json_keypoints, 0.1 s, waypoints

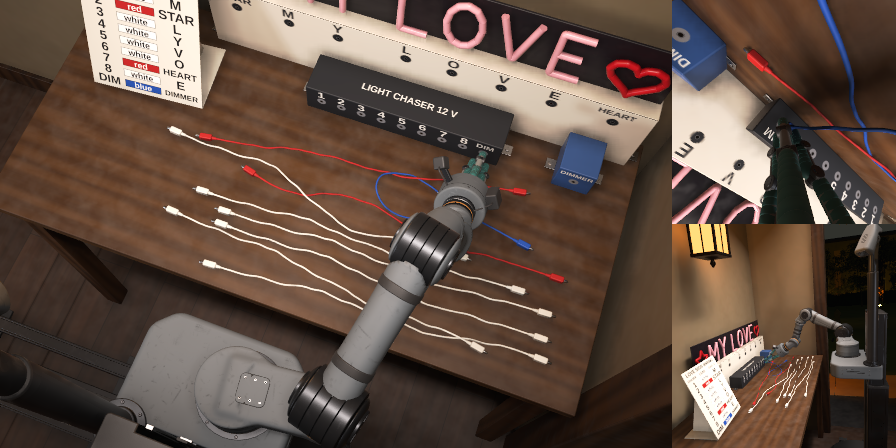R 689 -256 54, 83 -5 -55, -55 2 -83, 15. Base. Camera -74 -238 1522, 34 14 -93, 35 -94 -1
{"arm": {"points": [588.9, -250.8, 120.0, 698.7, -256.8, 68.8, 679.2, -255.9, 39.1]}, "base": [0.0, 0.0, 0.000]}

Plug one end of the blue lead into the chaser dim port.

{"arm": {"points": [603.8, -250.4, 119.5, 711.8, -256.7, 65.7, 696.4, -256.0, 42.0]}, "base": [0.0, 0.8, -0.001]}
